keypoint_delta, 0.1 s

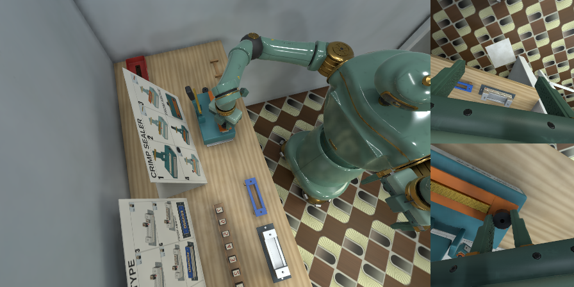R 24 780 393, 0 100 1, 81 0 -59, 26. L 417 598 73, 0 100 0, 39 0 -92, 110. Base. Camera 876, -2 93 37, 100 2 0

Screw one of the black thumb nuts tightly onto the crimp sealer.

R500500500484499507511499489 L500500500 B500500500
